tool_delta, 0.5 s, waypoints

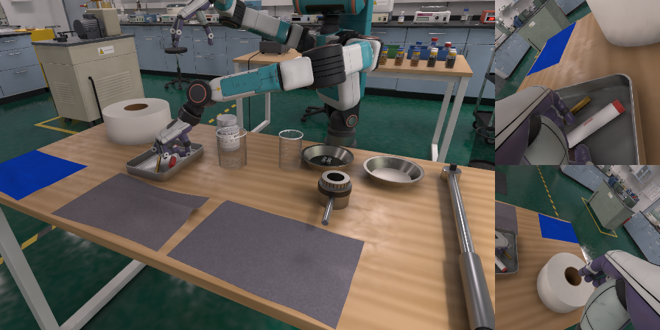R -181 120 1079, 0 100 0, -95 0 -31, 93, tips 15 -10 122, 21 103 119, 4 105 123, -13 105 119, -28 101 98. L -231 415 826, 0 100 0, 99 0 16, 15, tips 17 -24 104, 17 -72 105, 7 -35 85, -9 -31 76, -18 -31 68. Camera 419, -1 47 88, 100 3 0

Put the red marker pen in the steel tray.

R500500500 L499517438494497495501t500501500i500500500m500499501r500500502l500500502
